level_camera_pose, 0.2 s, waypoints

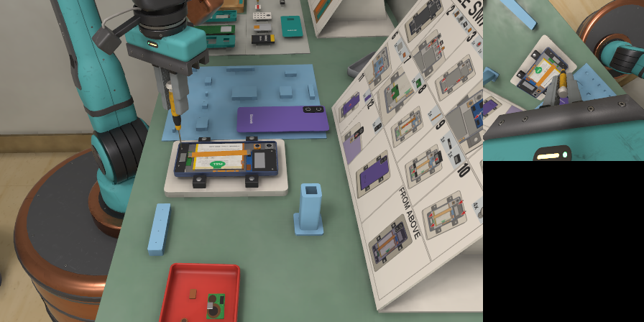R -114 387 578, 0 100 0, -83 0 56, 15. Camera 1364, -2 66 75, 100 3 0
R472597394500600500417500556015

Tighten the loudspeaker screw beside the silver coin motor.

R472597394500600500470500596000
